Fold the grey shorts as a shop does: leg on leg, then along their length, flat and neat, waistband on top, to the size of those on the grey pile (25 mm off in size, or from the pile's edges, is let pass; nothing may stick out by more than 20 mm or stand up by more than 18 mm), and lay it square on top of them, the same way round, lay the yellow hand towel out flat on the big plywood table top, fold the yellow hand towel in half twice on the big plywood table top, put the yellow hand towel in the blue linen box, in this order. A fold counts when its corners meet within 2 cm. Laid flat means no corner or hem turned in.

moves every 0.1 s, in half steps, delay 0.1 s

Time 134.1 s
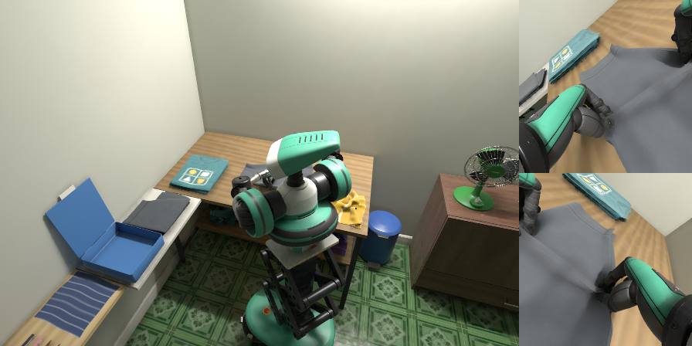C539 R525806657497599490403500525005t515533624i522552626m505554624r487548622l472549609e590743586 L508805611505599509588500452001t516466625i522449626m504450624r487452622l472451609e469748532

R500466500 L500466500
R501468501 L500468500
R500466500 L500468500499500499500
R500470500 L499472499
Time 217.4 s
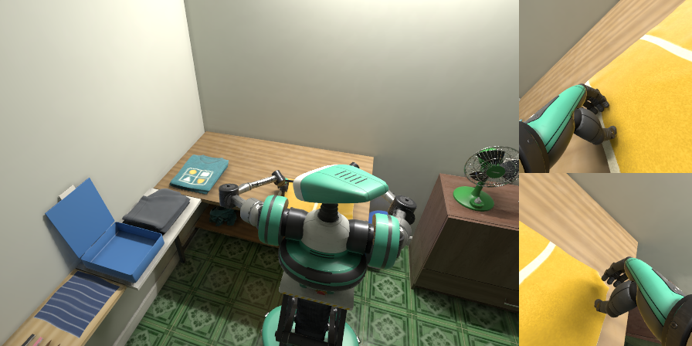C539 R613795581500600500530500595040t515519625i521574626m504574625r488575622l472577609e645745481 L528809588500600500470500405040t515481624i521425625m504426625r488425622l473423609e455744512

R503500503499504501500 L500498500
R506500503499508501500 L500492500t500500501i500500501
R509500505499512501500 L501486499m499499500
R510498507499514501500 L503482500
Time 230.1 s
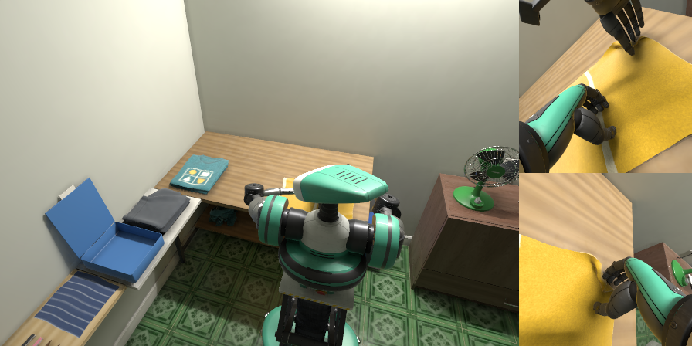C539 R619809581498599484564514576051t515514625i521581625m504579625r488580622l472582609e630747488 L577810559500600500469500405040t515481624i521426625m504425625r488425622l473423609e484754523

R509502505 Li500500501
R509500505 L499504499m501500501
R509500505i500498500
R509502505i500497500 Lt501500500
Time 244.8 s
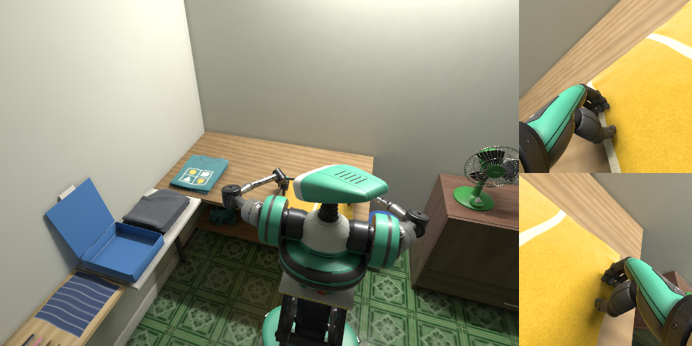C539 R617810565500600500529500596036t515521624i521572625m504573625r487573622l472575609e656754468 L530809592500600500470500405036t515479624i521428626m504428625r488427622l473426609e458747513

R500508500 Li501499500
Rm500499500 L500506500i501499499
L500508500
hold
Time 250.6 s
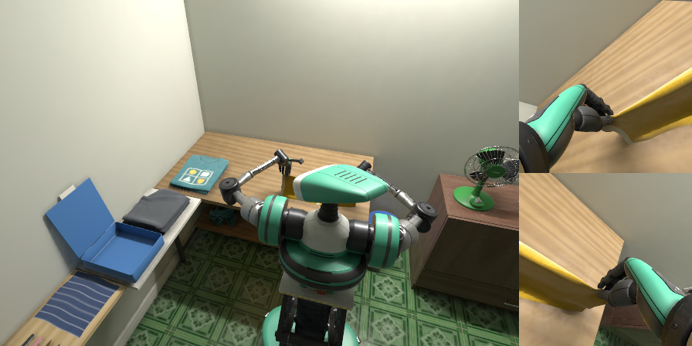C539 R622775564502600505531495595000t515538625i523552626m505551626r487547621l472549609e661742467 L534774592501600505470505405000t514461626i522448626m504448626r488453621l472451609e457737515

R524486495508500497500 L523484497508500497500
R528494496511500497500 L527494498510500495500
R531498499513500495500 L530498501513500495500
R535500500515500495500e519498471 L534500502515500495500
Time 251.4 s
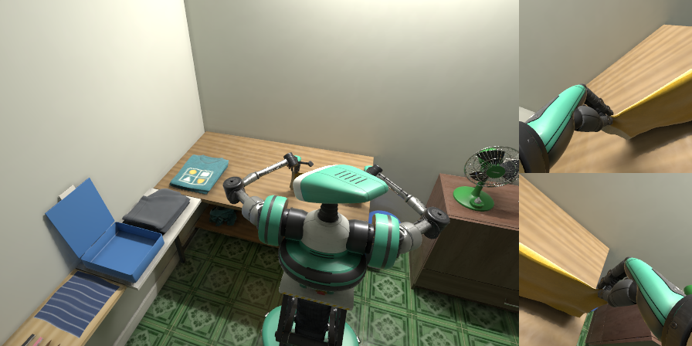C539 R637773566508597523530475592000t515539625i523553626m505551626r487547621l472549609e668742457 L549772594507597523471524407000t514460626i522448626m504448626r488453621l472451609e463740519

R554500510515500495500 L553500511515500495500
R550500509514500494500 L548502510515500495500
R543500507511500494500 L543502507513500495500
R533500506508500497500 L533500506508500497500
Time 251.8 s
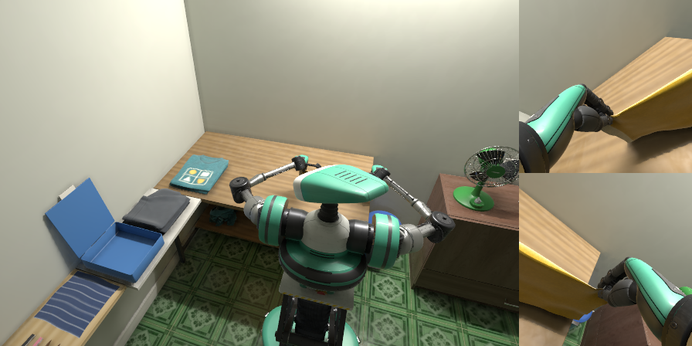C539 R648773568512594533528466589000t515539625i523553626m505552626r487547621l472549609e670743452 L559773597510594533472534410000t514460626i522448626m504448626r488453621l472451609e470744522

R523498505507500498500 L523498505506500497500
R514500502 L511500503
hold
hold
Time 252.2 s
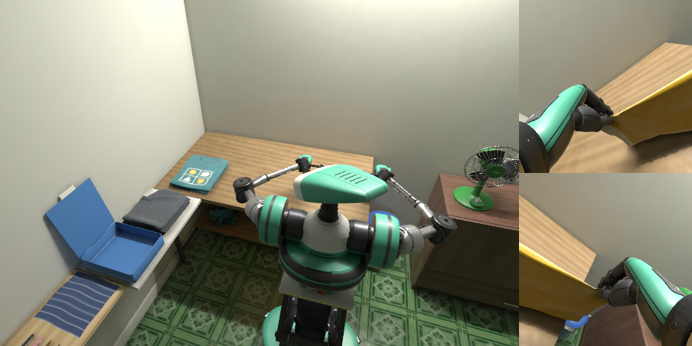C539 R651773569512593535528463588000t515539625i523553626m505552626r487547621l472549609e671744450 L563773598511593535472537411000t514460626i522448626m504448626r488453621l472451609e472744522

hold
hold
hold
hold
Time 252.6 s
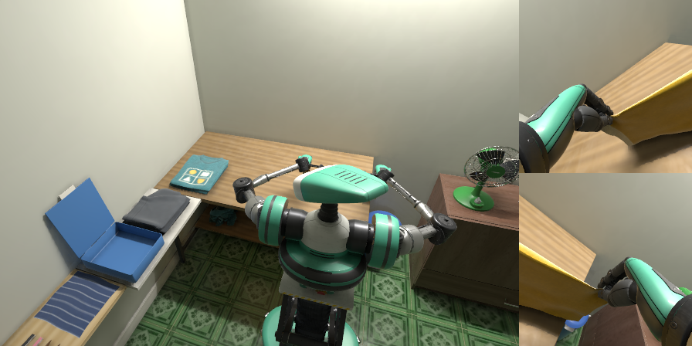C539 R651773569512593535528463588000t515539625i523553626m505552626r487547621l472549609e671744450 L563773598511593535472537411000t514460626i522448626m504448626r488453621l472451609e472744522

hold
L497498500
Le497492500
hold
hold
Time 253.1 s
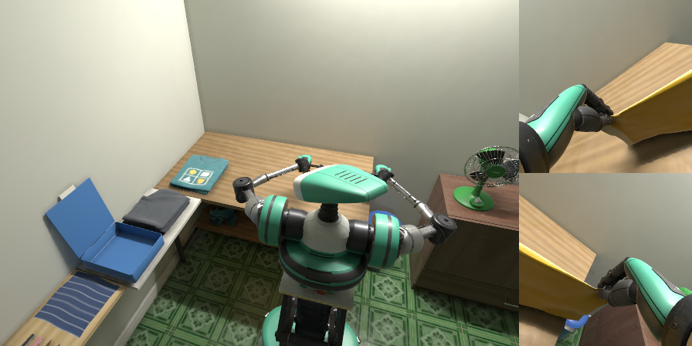C539 R651773569512593535528463588000t515539625i523553626m505552626r487547621l472549609e671743450 L562772598511593535472537411000t514460626i522448626m504448626r488453621l472451609e472743522

L500500500
hold
hold
hold
hold
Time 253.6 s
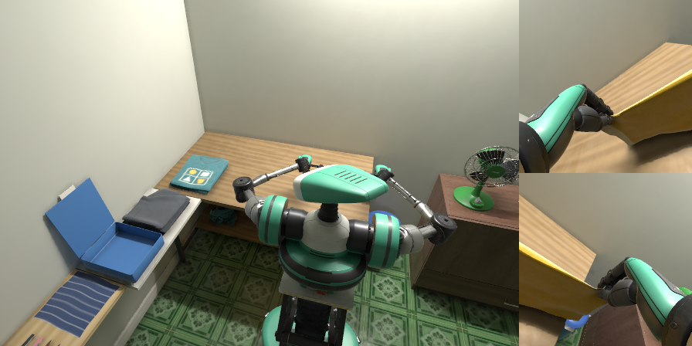C539 R651773569512593535528463588000t515539625i523553626m505552626r487547621l472549609e671744450 L562773598511593535472537411000t514460626i522448626m504448626r488453621l472451609e472743522

R498502496 L498502496503500500500
R497508494503500500500 L498508493
R495514490 L497514489503502500500
R495518485504500498500 L497516486504502498500
R494522480506500497500 L494522480506500497500
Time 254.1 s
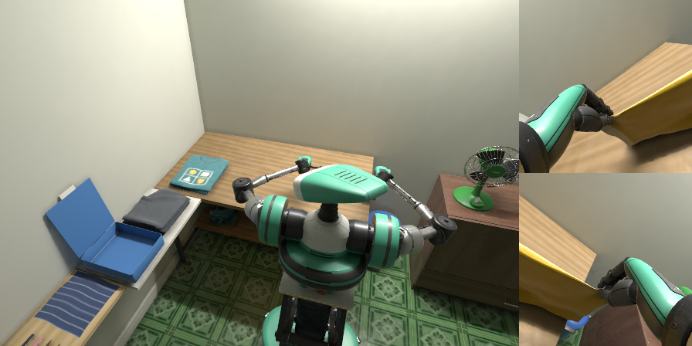C539 R650775568512592537528461588000t515539625i523553626m505552626r487547621l472549609e671745448 L562775596511592537472539412000t514460626i522448626m504448626r488453621l472451609e470745521

R492526476507500498500 L492524476507500498500
R491524475507500498500 L491524472507500498500
R491520472507500498500 L489520471507500498500
R489518471507500498500 L488520469507500498500
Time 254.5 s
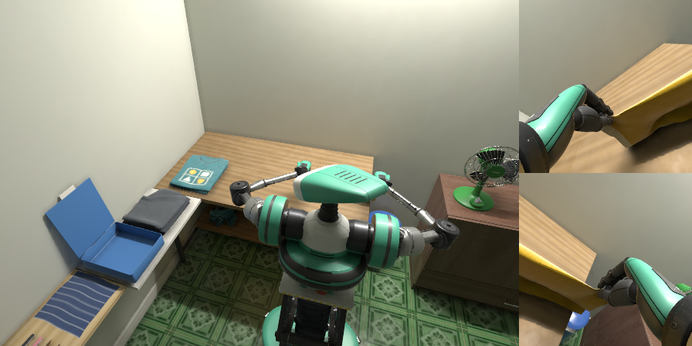C539 R649781563514590541528456586000t515539625i523553626m505552626r487547621l472549609e673747443 L560780591513590542472543414000t514460626i522448626m504448626r488453621l472451609e466748518

R489516468507498498500e508498471 L489518468507502498500
R488516466506500497500 L489516468508500497500
R488516466507500496500 L491516466508500497500
R488518466508500497500 L489516468507500498500
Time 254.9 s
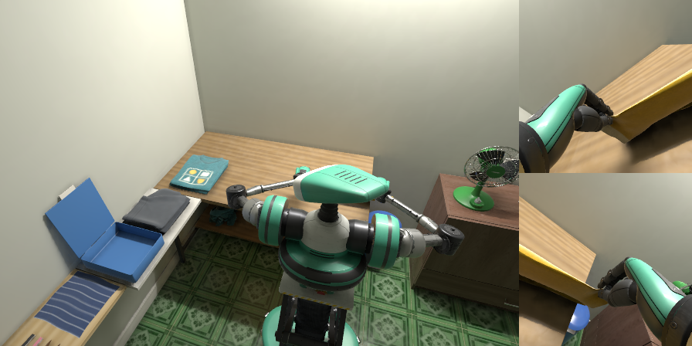C539 R646784556515588546527452583000t515539625i523553626m505552626r487547621l472549609e674748437 L558783585515587547473549417000t514460626i522448626m504448626r488453621l472451609e462751515

R491518469507500498500 L489518468507500498500
R489520471508500497500 L488520469508500497500e483504486
R489522471508500497500 L489524471508500497500
R489524471508500497500 L491524472508500497500
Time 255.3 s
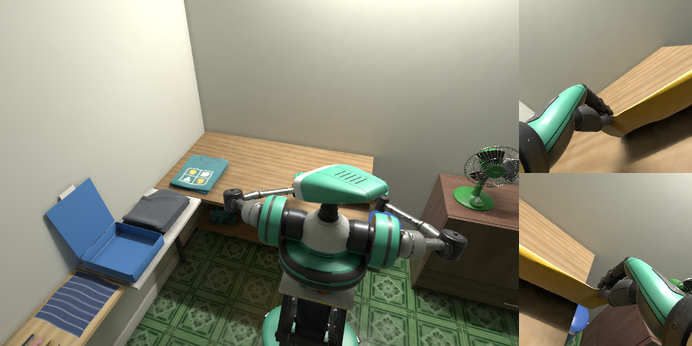C539 R644788550517584552526446580000t515539625i523553626m505552626r487547621l472549609e674749431 L556787578516584552474554420000t514460626i522447626m504448626r488453621l472451609e458752512

R491524472508500497500 L491526472508500497500
R491526472508500497500 L491524472508500497500
R492526473510500495500 L491524472508500497500
R491524472510500495500 L491526472510500498500
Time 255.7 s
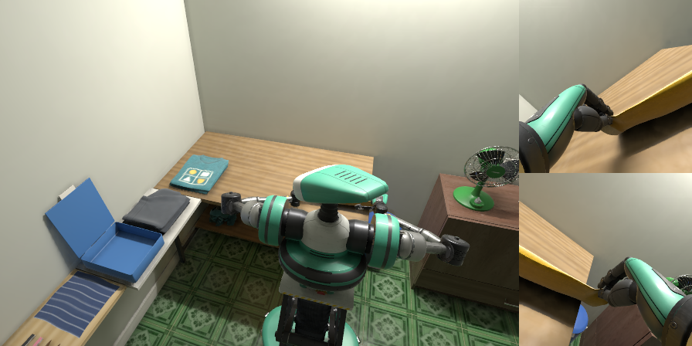C539 R643793544518580557525440576000t515539625i523553626m505552626r487547621l472549609e674751427 L554792572518580557475560424000t514460626i522447626m504448626r488453621l472451609e456755508

R491524472510498498500 L489526473511500497500
R491524472510500498500 L491524472510500495500
R491524472508500497500 L489522471508500497500
R489522471508500497500 L489522471508500497500
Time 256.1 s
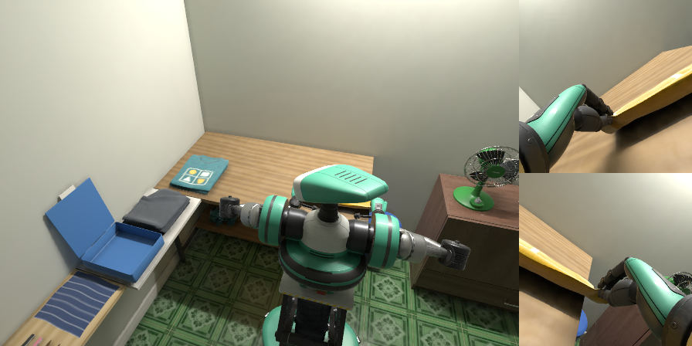C539 R641799538520576562523434572000t515539625i523553626m505552626r487547621l472549609e674753423 L553798567520575563477566428000t514460626i522447626m504448626r488453621l472451609e454758505

R489522471508500497500 L489522471508500497500
R489520471508500497500 L491522469508500497500
R491520469508500497500 L489520468507500498500
R489520468508500497500 L489520468508500500500e494504492
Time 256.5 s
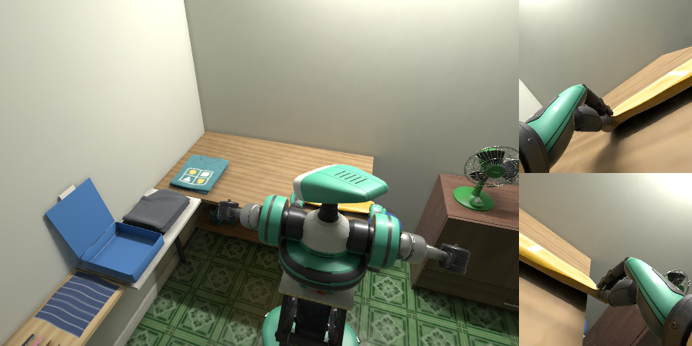C539 R639803532521571567522430568000t515539625i523553626m505552626r487547621l472549609e673754420 L551802560521571567478570432000t514460626i522447626m504448626r488453621l472451609e452761501

R489518468508500497500 L488518469508500497500
R489516468507500498500 L488516469508500497500
R489514468506500497500 L489514468507500498500
R491510472506500497500 L492510471
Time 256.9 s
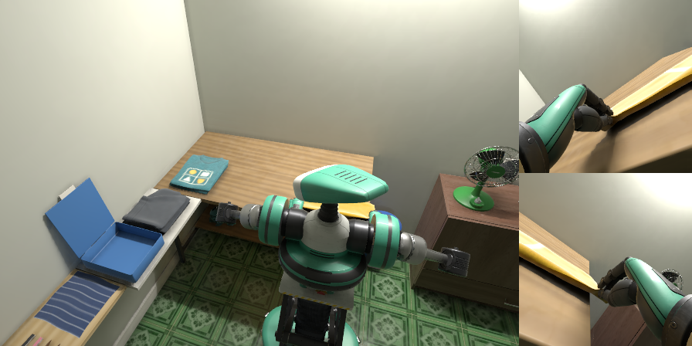C539 R637807525523567571521426564000t515539625i523553626m505552626r487547621l472549609e672755417 L548806554523566571479575437000t514460625i522447626m504448626r488453621l472451609e451762499

R492508476504500498500 L492506476504500498500
R492506482 L492506482
R495504487 L495504487
R498500493 L498502493
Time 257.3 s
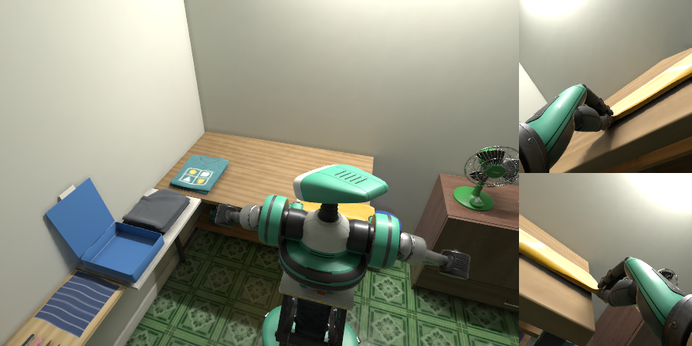C539 R635808520523565572520424562000t515539625i523553626m505552626r487547621l472549609e672756416 L547807549523565573480576439000t514460625i522447626m504448626r488453621l472451609e451763498

hold
hold
hold
R500498500503500500500t504533484i497481492m500490495r500502501l500502501 L500496500501500499500t505465483i497521491m500509495r500498501l500499500
R500498503t502515493i498495497m499501498r500509501l498509501e502498507 L500492500t503484492i498507496m500499497r499492501l499491501
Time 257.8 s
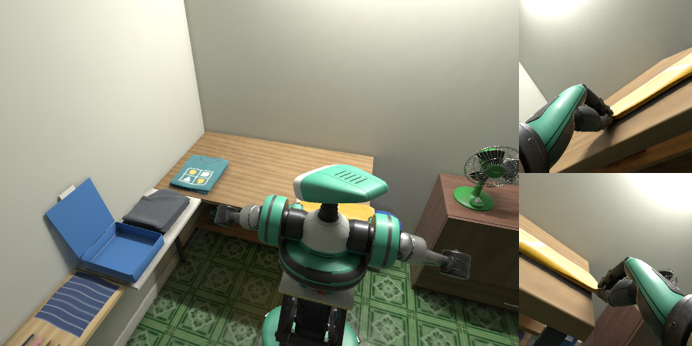C539 R635808520523565573520424562000t515539625i523553626m505552626r487547621l472549609e672755416 L547807549523565573480576439000t514460625i522447626m504448626r488453621l472451609e451763498

R501496501t501494499i499509499m499511500r499521502l499519501 L500492500t502506499i499490500m500489500r499479502l498483501
R501494501t501486500i501514500m500516500r500515500l501519500 L500494500t502515499i500485500m501489499r500485500l500482500
R500494500t501484500i500515499m500514499r501508499l502511499 L500496500t502516499i500483499m501485500r501492499l501490499
R500494500t500489500i500509499m500507499r501505499l501505499 L500494500t500511500i500490498m500492500r501495499l501494499
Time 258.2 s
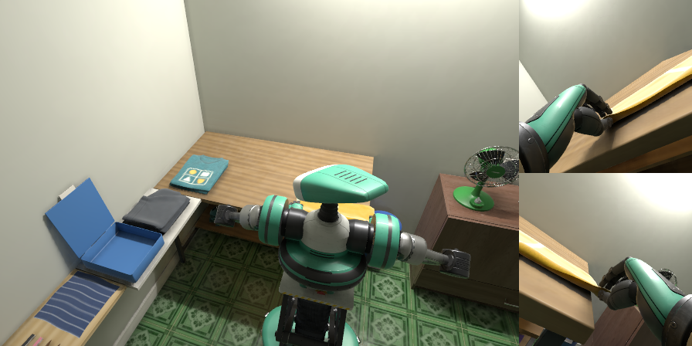C539 R635807520523564573520423561018t515531624i521564626m504565626r487565622l472568610e673755416 L547806548523564573480577439017t515469624i521437626m504437625r487436622l471433610e450763497

R500494500t500497500i500502500 L500494500t500503500i500497499
R500494500m500499500 Lr500496500
L500496497i500501500m500501500
R500496500 L500494497i500501500
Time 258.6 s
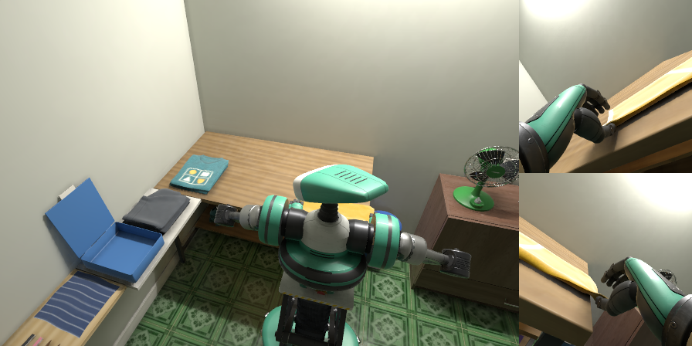C539 R635806520523564573520423561029t515525624i521569626m504569625r488569622l472571609e673754416 L547805549523564573480577439029t515475624i521431625m504431625r488431622l472430609e450763497

L500496500
hold
hold
hold
R497498492 L498500493
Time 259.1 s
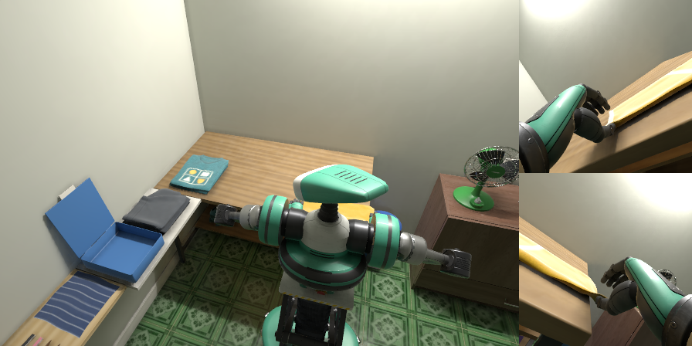C539 R635806520523564573520423561028t515525624i521568626m504568625r488569622l472571609e673754416 L547805548523564573480577439028t515475624i521432625m504432625r488431622l472429609e450762497

R495498485 L495500485
R492500476 L492500476
R491498472499500499500 L491498472
R488488469 L489486471497500500500
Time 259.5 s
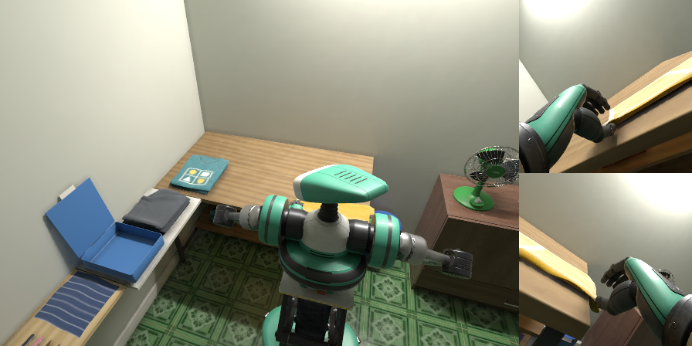C539 R634806516524564573520423561028t515525624i521568626m504568625r488569622l472571609e673753414 L545805544523564573480577439028t515475624i521432625m504432625r488431622l472429609e449762496

R489474471497500500500 L491476472496500502500
R495464485493500502500 L497464486493500502500
R503456503489500503500 L500456503492500503500
R506452517490500505500 L506452517490500505500e493472513
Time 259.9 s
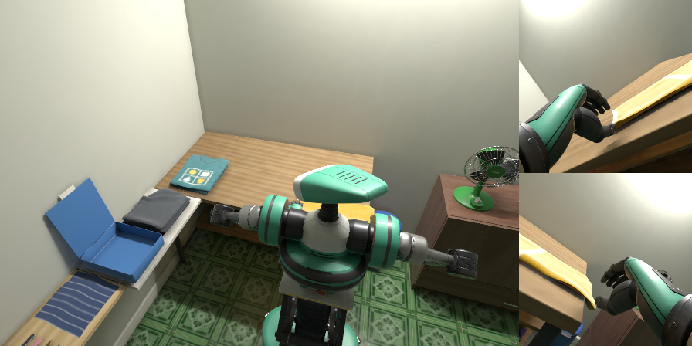C539 R633799512523568570520427565028t515525624i521568626m504568625r488569622l472571609e675747411 L544798541523568570479574435028t515475624i521432625m504432625r488431622l472429609e446759495

R506454522490500505500 L509454522489500503500e498472517
R506460522489496503500 L508460524487500505500
R508470521489492503500 L505466524486500506500
R510478521490488502500 L501468525485500505500
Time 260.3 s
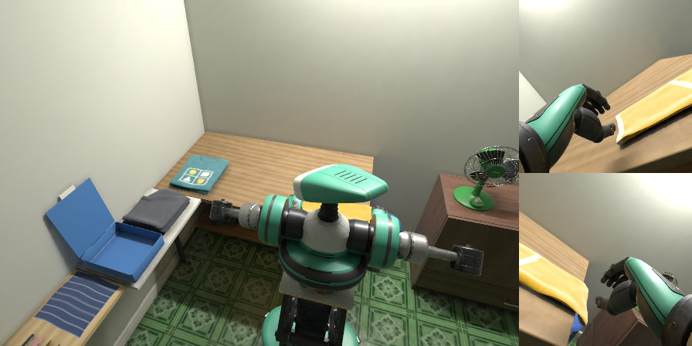C539 R634791517519574565520433571028t515525624i521568626m504568625r488569622l472571609e676741410 L546790545520575563477566429028t515475624i521432625m504432625r488431622l472429609e445753498

R513482521490486502500 L496472527482500505500
R516484521490486502500 L491476530480500506500
R517484519492484500500 L487476531480500506500
R520484519492484500500 L478478535480500506500
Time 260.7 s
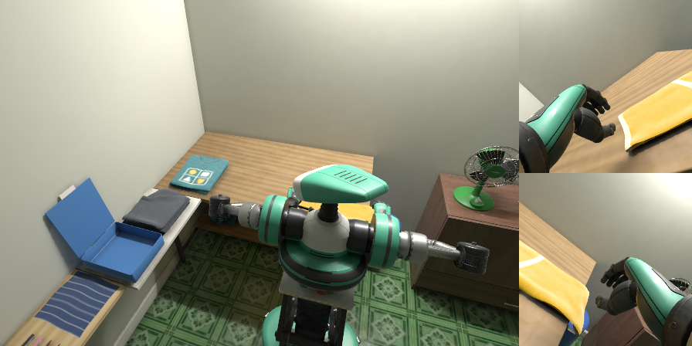C539 R637788521512578561512438577028t515525624i521568626m504568625r488569622l472571609e676735408 L544785551517584552474555420028t515475624i521432625m504432625r488431622l472429609e444747499

R523486519490484502500 L474478536480500506500
R525488521490484502500 L469480539480500506500
R525490521492484503500 L466484542482500508500
R526492519490486502500 L464486543482500508500
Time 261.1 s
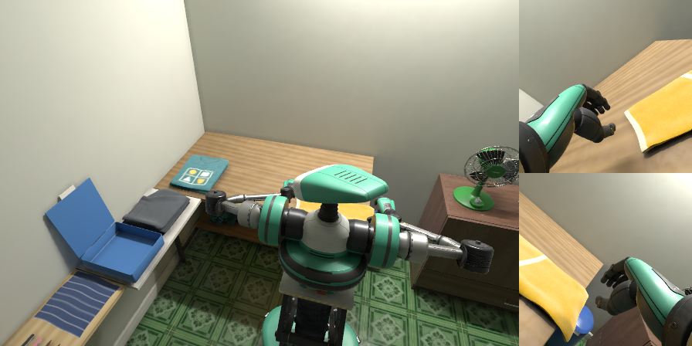C539 R641785525504583556504444583028t515525624i521568626m504568625r488569622l472571609e676731407 L537781559513591540472542413028t515475624i521432625m504432625r488431622l472429609e441740498

R529492519492486500500 L462488543482500505500
R526494516492486500500 L463490539483500503500
R522496515493488502500 L466494533486500503500
R516496512496492502500 L475496526490500505500
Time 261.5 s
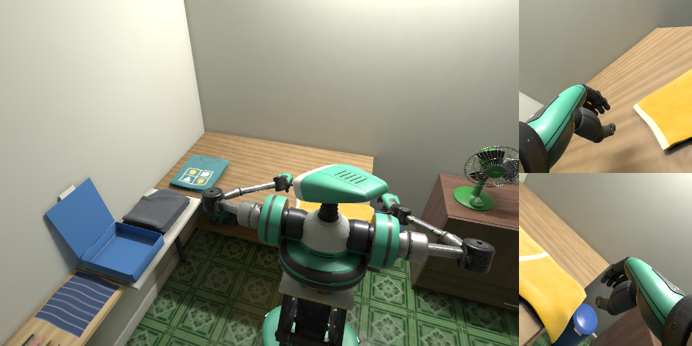C539 R647784529498586551495449586028t515525624i521568626m504568625r488569622l472571609e676730407 L529779567510596528470530409028t515475624i521432625m504432625r488431622l472429609e439736496

R512498508497494500500 L482498519494500503500
R507498504 L490498510496500502500
hold
hold
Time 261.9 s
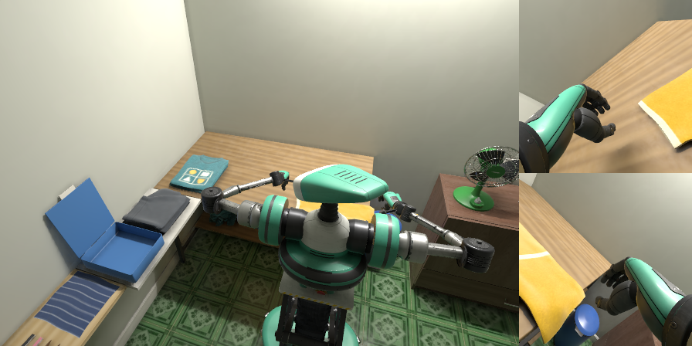C539 R648784530497587550493450586028t515525624i521568626m504568625r488569622l472571609e677730407 L527779569508597524470526408028t515475624i521432625m504432625r488431622l472429609e438735496

hold
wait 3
L500502500
hold
hold
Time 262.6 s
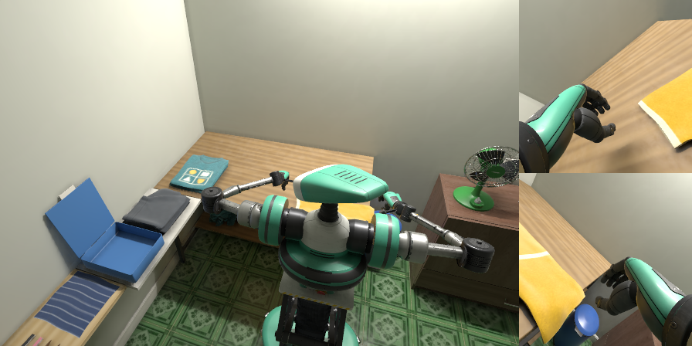C539 R648784530497587550493450586028t515525624i521568626m504568625r488569622l472571609e676730407 L527779569508597525470526408028t515475624i521432625m504432625r488431622l472429609e439735496

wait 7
R499500501
hold
Re500502500
R499498499e500502500
R497500500500498500500e500502500
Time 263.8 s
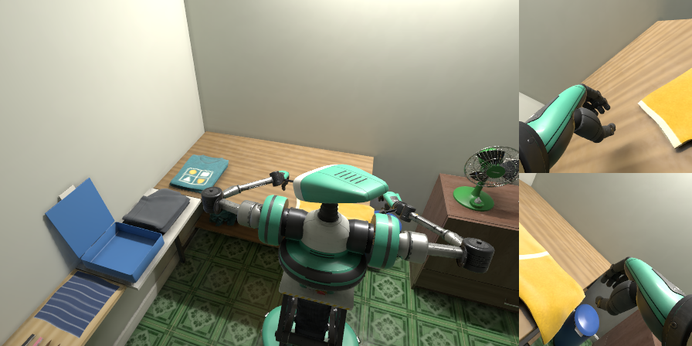C539 R648784530497587550493450586028t515525624i521568626m504568625r488569622l472571609e677731408 L527780569508597525470526408028t515475624i521432625m504432625r488431622l472429609e438736496

Re500500500
Re497500500
R499500499e500502500
R501500496t500495500i500505500m500505501r500505500l500505500e499498499 L497500500
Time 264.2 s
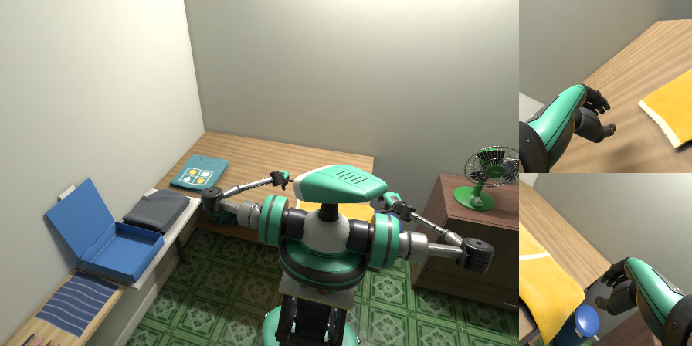C539 R648784530496586550492450586028t515525624i521568626m504568625r488569622l472571609e677731408 L527779569508597525470526408028t515475624i521432625m504432625r488431622l472429609e438736496

R504502493504498501500t500491500i500509500m500509501r500509500l500509500e498492493 L494498503
R503506489506492503500m500508500e498488490 L490494505499498501500
R502514483507488504500 L483496506
R511516477511486503500e498484487 L479494510496500502500
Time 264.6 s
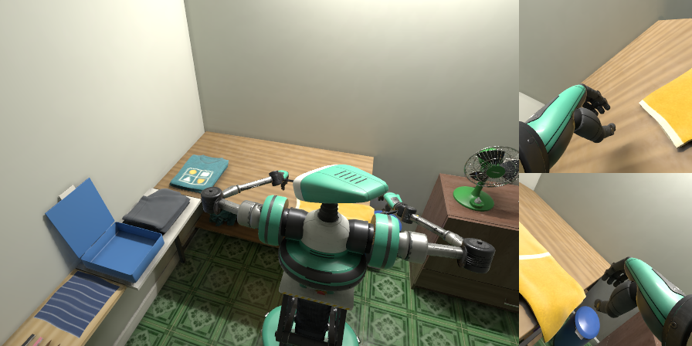C539 R648785529493585552490447584044t515517624i521577626m504576625r488577622l472579609e676729406 L525779570507597524471525408028t515475624i521432625m504432625r488431622l472429609e438735495

R516522471516486504500e497482486 L473494513494500500500
R518528467517482505500 L469492515494500500500
R516536463520476508500 L468492516494500503500
R512542459523468508500e489542468 L468492516494500503500
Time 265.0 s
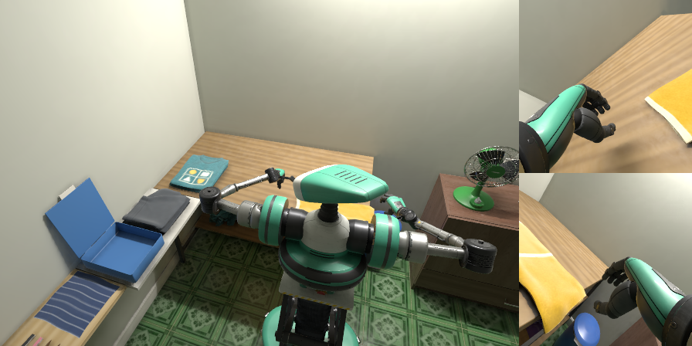C539 R652788526491580559487441580046t515516624i521577626m504577625r488578622l472579609e676727404 L519778573507598520470521407028t515475624i521432625m504432625r488431622l472429609e436733493

R505546460523462511500 L468494516494500503500e494492492
R506538473520460514500 L469500515493500502500
R515524487516460515500 L468486519496498502500e494482492
R512536490515454519500 L466508515492500503500
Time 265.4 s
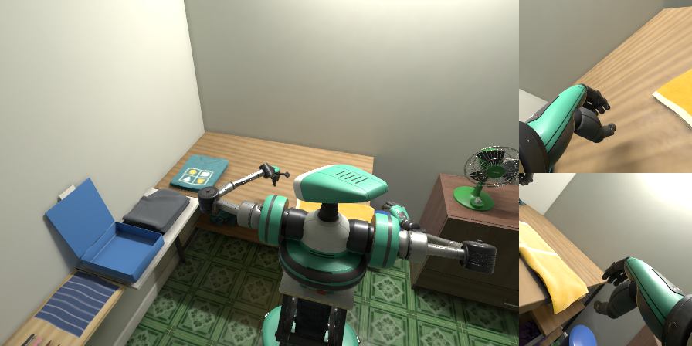C539 R653797520488572568481431570046t515516624i521577626m504577625r488578622l472580609e676728405 L513777576505599516470517406028t515475624i521432625m504432625r488431622l472429609e435732492

R518534498520450522500e488374792 L465490519494500503500
R482574513522436529500e484446816 L465508514490500502500e500500500
R435596546527424539500e481528813 L467498518492500503500
R405618559527418550500 L467510521489500503500
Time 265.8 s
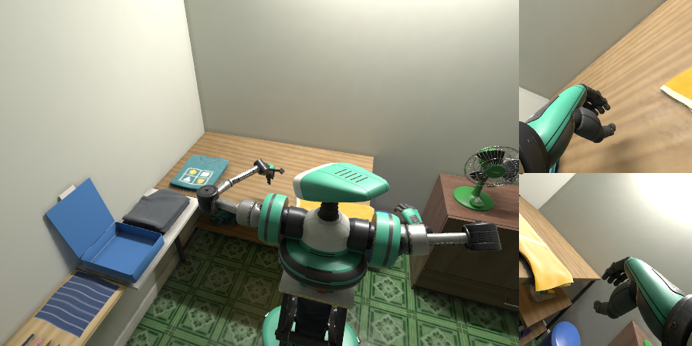C539 R668796512497568573475429565046t515516624i521577626m504577625r488578622l472580609e676711423 L505776579504599510470511405028t515475624i521432625m504432625r488431622l472429609e435731491

R400586565527418556500 L468494528492500503500
R411574550521426559500 L468492522492500503500
R450572530510438553500 L471500511492500503500
R496558524504446545500 L478496506494500503500
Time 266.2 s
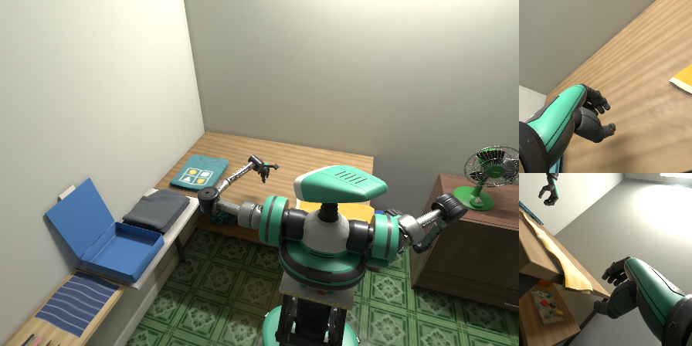C539 R654806520477555580466418547046t515516624i521577626m504577625r488578622l472580609e671719454 L499777584501600504470504405028t515475624i521432625m504432625r488431622l472429609e436733492

R499550521490452548500 L483502509494500503500e503476503
R502528516480460550500 L490496510497500500500e503456497
Le503450494
Le503464497
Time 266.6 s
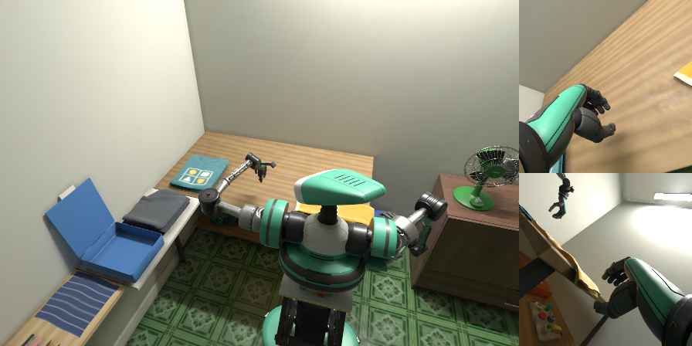C539 R653811524470546584460414533046t515516624i521577626m504577625r488578622l472580609e666729467 L495777585500600500469500405028t515475624i521432625m504432625r488431622l472429609e436734494

R497528509 Le503476497
Le504480498
Le504482498
Le504482498
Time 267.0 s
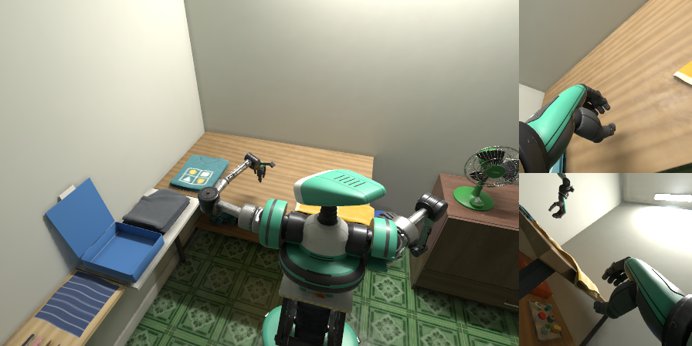C539 R653811523471546584460415533046t515516624i521577626m504577625r488578622l472580609e666729467 L495777585500600500470500405028t515475624i521432625m504432625r488431622l472429609e436733493

Le503480497
Le503480497
Le503480497
Le503480497
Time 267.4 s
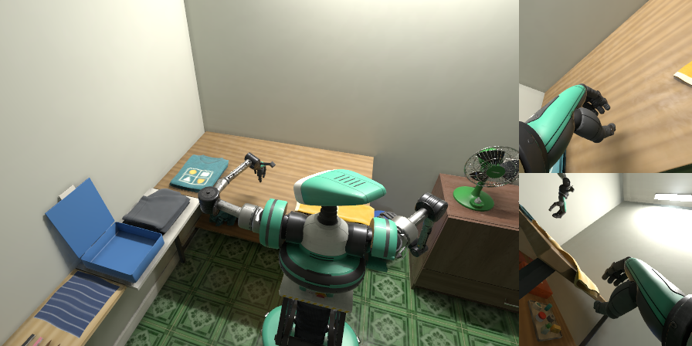C539 R653811523471546584460415533046t515516624i521577626m504577625r488578622l472580609e666729467 L495777585500600500470500405028t515475624i521432625m504432625r488431622l472429609e436733494

Le503480497
R501498499500502500500e507498490
R506494500499504499500e522494465
R510490501500508497500e527488451
R514486502498512496500e521484457
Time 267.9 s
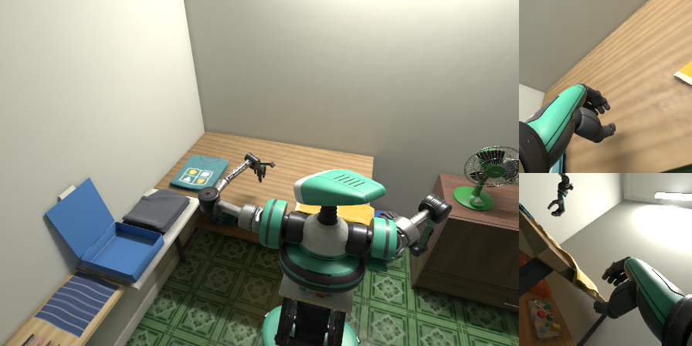C539 R655810523474547584461415535046t515516624i521577626m504577625r488578622l472580609e669728461 L495777585500600500470500405028t515475624i521432625m504432625r488431622l472429609e436733493

R518482501497514494500e516478463
R521482501497518494500e517476456
R521478501497520494500e518476446
R520478499497522494500e516476449
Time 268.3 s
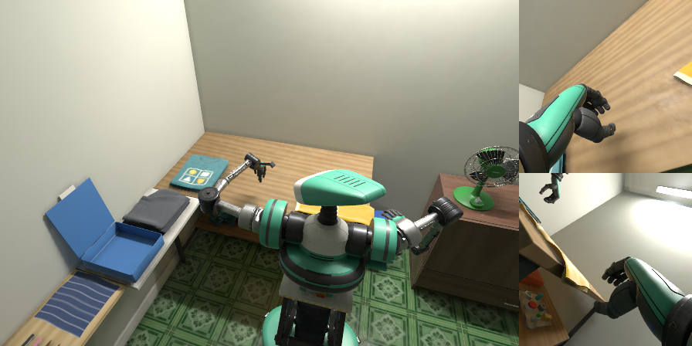C539 R659807524487550586462417542046t515516624i521577626m504577625r488578622l472580609e673723451 L495777585500600500470500405028t515475624i521432625m504432625r488431622l472429609e436733493

R518478498496522493500e509476462
R515486495496522493500e504478473 Le500504500
R511482497494520494500
R510490493490520496500
